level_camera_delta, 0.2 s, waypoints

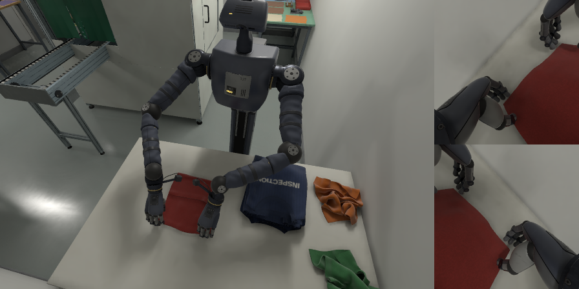R -251 913 377, 0 100 -1, 2 -1 -100, 41, tips 15 19 125, 21 75 125, 4 75 125, -13 75 122, -28 77 109. L -55 913 330, 0 100 -1, 45 1 89, 40, tips 15 -19 125, 21 -74 126, 4 -74 125, -12 -75 122, -28 -77 110. Base. Camera 1767, -1 75 66, 100 1 0

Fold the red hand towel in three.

R499514500501500501500t500500500i500500500m500500500r500499500 L501516498501500500500t500501500i500500500m500500500l500500500 B500500499
